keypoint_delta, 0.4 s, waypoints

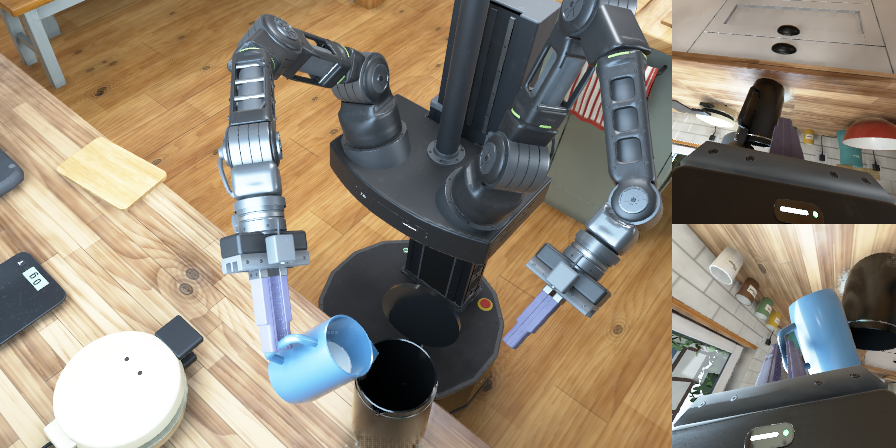R -75 707 392, 14 54 -83, 74 50 45, 11. L 273 812 455, -61 64 -47, 61 0 -80, 0. Camera 1900, 0 77 64, 100 0 0

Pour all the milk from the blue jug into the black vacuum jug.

R526482496490505503470499493 L500500500500500500500500500
